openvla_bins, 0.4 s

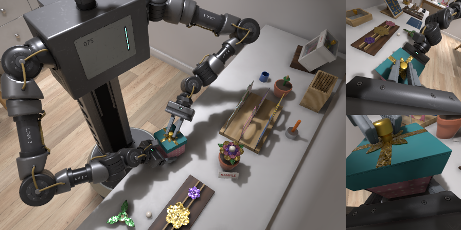R -25 152 1127, 67 -4 74, 58 65 -49, 91. L -7 74 1050, -38 92 -3, -91 -37 20, 20. Camera 1806, 0 -60 -80

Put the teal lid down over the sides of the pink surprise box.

128 128 128 128 128 128 206 126 136 135 142 143 116 41
